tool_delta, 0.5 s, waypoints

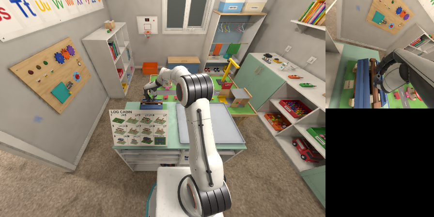R -100 652 698, 2 100 -2, -85 3 52, 28, tips 21 42 177, 33 91 178, 9 91 178, -14 56 91, -30 54 83. Base. Head 0 48. Camera 842, 0 74 67, 100 0 0

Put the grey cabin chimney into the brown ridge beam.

R501499443500500500501t500499500i500500500m500500500r500501502l500500501 B500500500 E499500
